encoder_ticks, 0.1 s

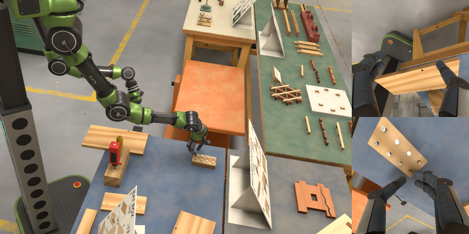R joints 22 22 57 25 -45 140, 623 -404 847, 0 0 -100, -100 -10 0, 15, tips 0 -17 145, 12 15 146, -12 16 147. L joints -22 7 78 37 -66 129, 452 -14 844, -19 -5 -98, 38 -92 -3, 112, tips 0 65 146, 12 -64 146, -12 -64 146. Torso joints 764. Base. Camera -243 -1361 2108, 46 62 -64, 84 -53 9
2298,2303,2693,2331,1535,3643,15,0,-17,145,12,15,146,-12,16,147,1795,2123,2931,2466,1296,3516,112,0,65,146,12,-64,146,-12,-64,146,764,0,0,2048

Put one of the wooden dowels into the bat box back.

2297,2310,2665,2340,1554,3630,15,0,-17,145,12,16,146,-12,16,147,1796,2123,2931,2467,1296,3516,112,0,65,146,12,-64,146,-12,-64,146,764,0,0,2048
